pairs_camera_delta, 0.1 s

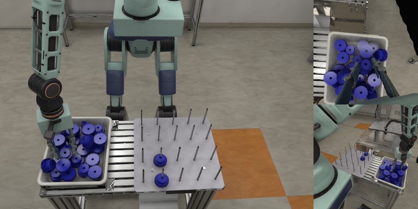R -322 160 884, -5 76 65, -92 22 -33, 43. Base. Camera 871, 4 -64 -76

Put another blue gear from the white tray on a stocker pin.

position x=+0 y=+0 z=-1 grip=-19 | base forward=+0 left=+0 turn_left=+0.0
